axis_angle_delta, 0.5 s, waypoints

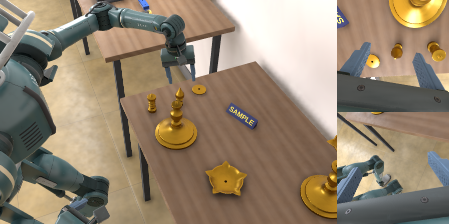R 345 -270 277, 23 70 -67, 84 -49 -23, 110. L 517 322 183, 16 -6 -99, -99 -2 -16, 71. Base. Camera 507 -647 1032, -3 69 -73, 100 4 0

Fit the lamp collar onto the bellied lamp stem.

right position: 0.0 0.0 0.0
left position: 2.5 10.6 -4.8; rotation: -0.45 -0.33 0.83 39.8; gripper: 7.6
base: 0.0 0.0 0.0
